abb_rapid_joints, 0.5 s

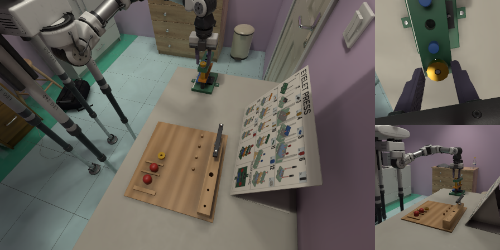R joints -72 109 91 97 71 86 -116, 721 192 172, 0 -1 -100, 100 1 0, 37. Torso joints 609. Base. Camera 851 -489 639, -19 56 -81, 97 26 -5
MoveAbsJ [-72.0,108.6,90.9,97.4,71.4,86.4,-115.5], vmax, fine, tool0;
g_MoveTo 37.1;
Set_torso [609.3];
Set_base [0.0,0.0,0.0];

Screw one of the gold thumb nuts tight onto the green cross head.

MoveAbsJ [-71.9,111.2,93.1,97.6,69.5,84.0,-151.4], vmax, fine, tool0;
g_MoveTo 18.0;
